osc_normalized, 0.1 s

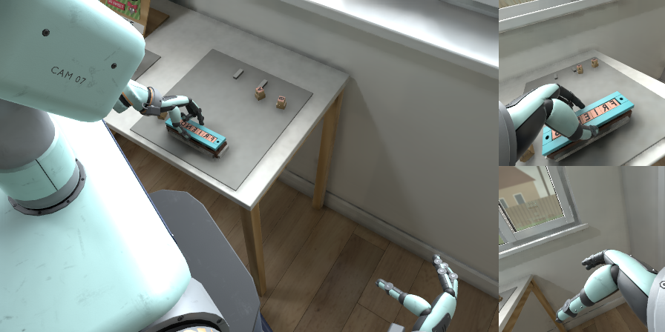R 388 -210 163, 24 87 -43, 97 -23 6, 81, tips 13 -10 103, 18 89 104, 3 90 105. L 277 353 42, 13 -48 -87, -92 -38 7, 24, tips 14 -14 105, 13 -65 106, 5 -36 57. Base. Camera 85 -278 832, 26 49 -84, 84 -54 -6

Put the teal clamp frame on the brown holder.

[-0.002, 0.000, 0.001, 0.000, 0.000, 0.000, -1.00, 0.000, 0.000, 0.000, 0.000, 0.000, 0.000, 0.000, 0.000, 0.000, 0.001, 0.004, -0.013, -0.001, -0.021, -0.005, 0.77, 0.000, 0.000, 0.000, 0.000, 0.000, 0.000, 0.000, -0.006, -0.007, 0.000, 0.000, 0.000]
